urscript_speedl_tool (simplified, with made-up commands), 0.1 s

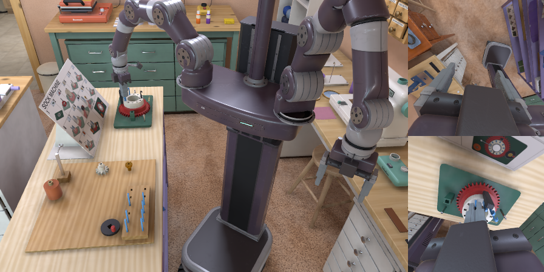R -364 796 1332, 0 100 0, -58 0 82, 4. L 358 584 545, 0 100 0, -85 0 53, 94. Base. Camera 1738, 2 62 79, 100 -3 0

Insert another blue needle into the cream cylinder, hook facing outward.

right: speedl(in_tool([-0.002, 0.001, 0.021, 0.00, 0.00, 0.00]), a=5)
right: rq_move(255)
left: speedl(in_tool([0.000, 0.000, 0.000, 0.00, 0.00, 0.00]), a=5)
left: rq_move(0)
set_base([0.000, 0.000, 0.00])
